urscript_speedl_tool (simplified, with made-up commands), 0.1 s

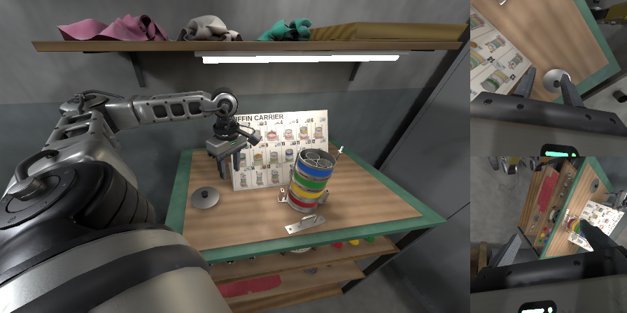R 309 85 -162, -26 85 46, -66 -50 55, 110. L -16 320 372, 5 100 -4, -72 1 -69, 46. Base. Head 49 35. Camera 1352, 0 58 81, 100 0 0

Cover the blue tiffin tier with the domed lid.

right: speedl(in_tool([0.000, 0.000, 0.000, 0.00, 0.00, 0.00]), a=5)
right: rq_move(0)
left: speedl(in_tool([-0.186, 0.110, 0.114, -0.05, -0.14, 0.20]), a=5)
left: rq_move(148)
set_base([0.000, 0.000, 0.00])
set_head([0.00, 0.00])
